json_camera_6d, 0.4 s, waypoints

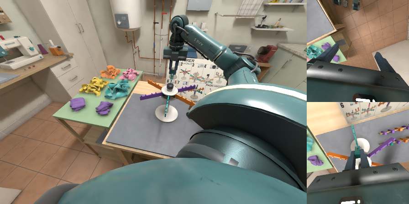R 107 -167 563, 0 72 69, 97 15 -16, 15. L -409 5 48, 0 72 70, -74 47 -48, 110. Base. Head -42 44. Camera 543, 0 -72 -69
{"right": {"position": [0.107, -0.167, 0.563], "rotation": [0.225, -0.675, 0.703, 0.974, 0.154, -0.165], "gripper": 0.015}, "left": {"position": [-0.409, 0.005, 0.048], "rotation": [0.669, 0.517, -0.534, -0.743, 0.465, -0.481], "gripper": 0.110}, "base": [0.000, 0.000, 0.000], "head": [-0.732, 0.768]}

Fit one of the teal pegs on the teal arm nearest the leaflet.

{"right": {"position": [0.105, -0.165, 0.568], "rotation": [0.216, -0.679, 0.701, 0.976, 0.150, -0.156], "gripper": 0.000}, "left": {"position": [-0.408, 0.005, 0.048], "rotation": [0.669, 0.517, -0.534, -0.743, 0.465, -0.481], "gripper": 0.110}, "base": [0.000, 0.000, 0.000], "head": [-0.729, 0.767]}
